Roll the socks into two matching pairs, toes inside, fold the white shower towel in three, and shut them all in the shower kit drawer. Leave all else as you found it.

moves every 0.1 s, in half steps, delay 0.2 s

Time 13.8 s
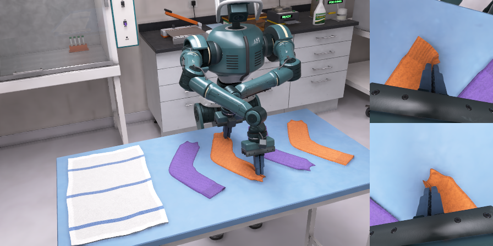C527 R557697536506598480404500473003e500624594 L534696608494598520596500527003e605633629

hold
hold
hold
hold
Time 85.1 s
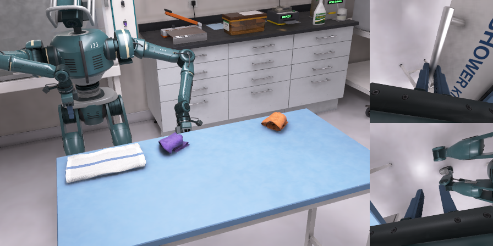C527 R360679642495599516473483595033e293600621 L490732634506575434522434428011e495647731

L483500560
L485500553
L486500546
L486500546
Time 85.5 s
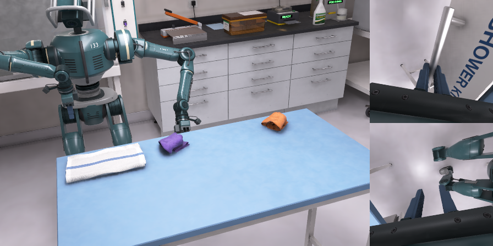C527 R360679642495598517473483595033e293600621 L488732642507574433522433429011e495645737

L484500547
L482500548
L482500548503504501500
L480500548
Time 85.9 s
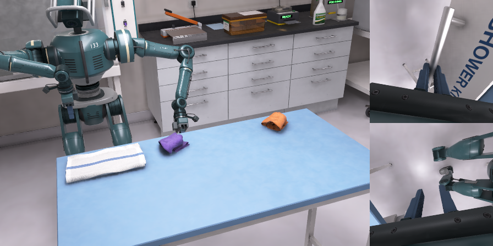C527 R360679642495598517473483595033e293600621 L486732648507574433523433429011e493645745

L480500548
L480500548
L480502548
L474502560
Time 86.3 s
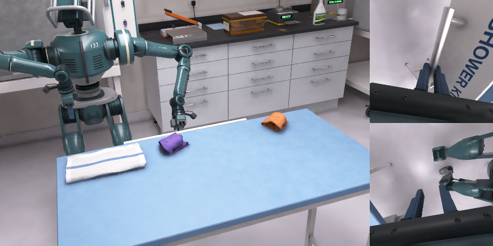C527 R360679642495598517473483595033e293600621 L484732658507574433523433429011e489646755

L467502578
L465502588
L470502575e455494566
L475502557e461496550
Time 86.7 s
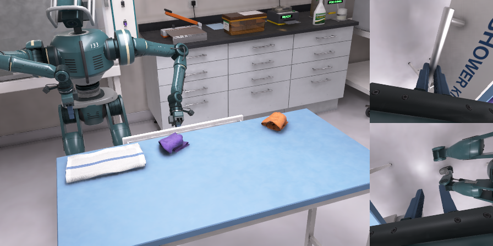C527 R360679642495598517473483595033e293600621 L480732670507574433523433429011e481647769

L477502552e459496549
L478502554e439510559
L477502556e412528566
L477502561e388536568
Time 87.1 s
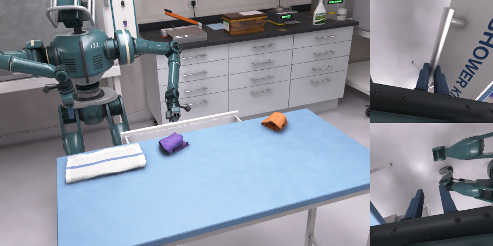C527 R360679642495598517473483595033e293600621 L477732681507574433523434429011e471648780

L478502563e377536562
L476502564e373534549
L476502568e364530540
L474502578e351526530
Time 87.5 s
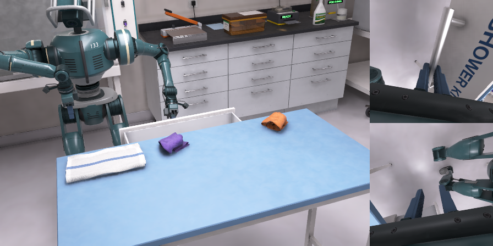C527 R360679642495598517473483595033e293600621 L473732693506574433522433429011e448655792

L476502568e378518516
L485502540e432510505
Le477502502
hold
